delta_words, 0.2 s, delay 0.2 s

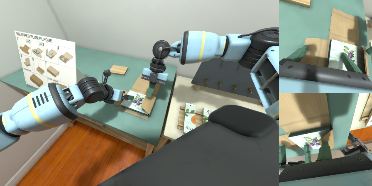R 50 375 317, -21 88 -43, 92 4 -38, 0. L -93 410 345, 36 76 54, 90 -13 -41, 110. Base. Head -26 49. Camera 1280, 0 75 66, 100 0 0

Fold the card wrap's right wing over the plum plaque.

R left 9 down 30 away 6 tipnear 3 tipright 1 L left 1 down 5 tipleft 3 B500500500
